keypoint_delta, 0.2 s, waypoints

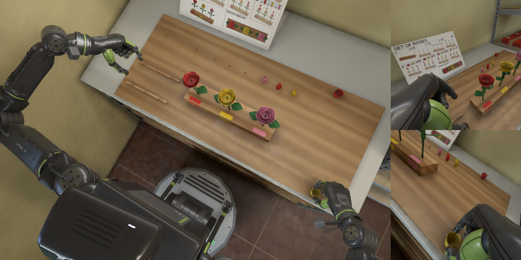R 282 980 -12, -25 97 5, 17 0 99, 14, tips 16 26 124, 15 65 126, 7 43 72, -10 41 64, -21 40 58. L -304 748 387, 40 85 -35, -73 7 -68, 31, tips 15 -15 125, 15 -79 126, 6 -44 74, -10 -40 66, -22 -39 59. Base. Camera 1017, -13 97 22, 99 14 0

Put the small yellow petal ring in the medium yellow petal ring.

R500500500502500513497501486t500503499i500497499m500500497r500500499l500500498 Lt500500500i500500500m500500500r500500500l500500500 B500500500
